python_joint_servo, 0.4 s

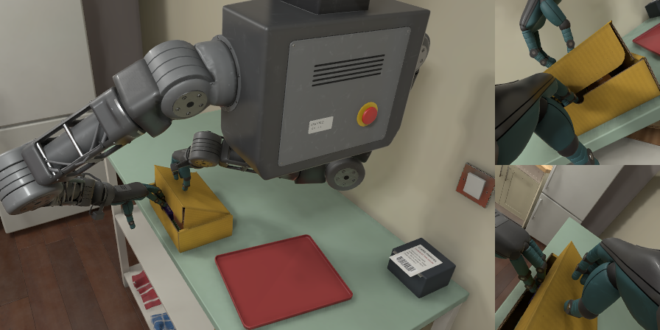R joints 7 -2 -64 98 -36 -81 63, 379 124 152, 17 0 -99, 99 0 17, 35, tips 15 22 125, 21 71 126, 4 72 125, -13 73 122. L joints 23 57 -65 82 -40 46 66, 392 228 59, 5 -39 -92, -11 91 -39, 94, tips 15 8 124, 21 -100 126, 4 -101 125, -13 -102 121. Torso joints 664. Base. Camera -599 487 865, 73 -43 -53, -48 -87 5
right.servo_j([0.126, -0.039, -1.120, 1.702, -0.636, -1.420, 1.107])
right.gripper.move(0.035)
right.move_thumb(0.015, 0.022, 0.125)
right.move_index(0.021, 0.071, 0.126)
right.move_middle(0.004, 0.072, 0.125)
right.move_ring(-0.013, 0.073, 0.122)
left.servo_j([0.409, 0.997, -1.137, 1.439, -0.702, 0.799, 1.158])
left.gripper.move(0.094)
left.move_thumb(0.015, 0.008, 0.124)
left.move_index(0.021, -0.100, 0.126)
left.move_middle(0.004, -0.101, 0.125)
left.move_ring(-0.013, -0.102, 0.121)
torso.move(0.664)
base.move(0.000, 0.000, 0.000)

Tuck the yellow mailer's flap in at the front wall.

right.servo_j([0.142, -0.042, -1.140, 1.690, -0.637, -1.434, 1.120])
right.move_index(0.021, 0.072, 0.126)
left.servo_j([0.416, 0.998, -1.152, 1.446, -0.722, 0.782, 1.180])
left.gripper.move(0.093)
left.move_index(0.021, -0.101, 0.125)
left.move_middle(0.004, -0.104, 0.124)
left.move_ring(-0.013, -0.099, 0.123)
